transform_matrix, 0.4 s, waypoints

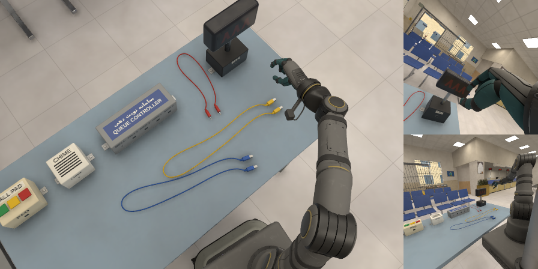R 519 -280 320, 60 9 -80, 79 -20 57, 12, tips 12 22 104, 13 56 105, 5 37 63. Base. Camera 190 163 1183, 30 -18 -94, -52 -85 0
matrix: 0.105 0.795 0.598 0.519 0.976 -0.198 0.091 -0.280 0.190 0.574 -0.797 0.320; gripper: 0.012; thumb: 0.012 0.022 0.104; index: 0.013 0.056 0.105; middle: 0.005 0.037 0.063
base: 0.000 0.000 0.000

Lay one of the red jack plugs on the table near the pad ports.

matrix: -0.596 0.657 0.462 0.602 0.734 0.679 -0.020 -0.201 -0.327 0.327 -0.887 0.190; index: 0.012 0.057 0.106; middle: 0.005 0.036 0.063
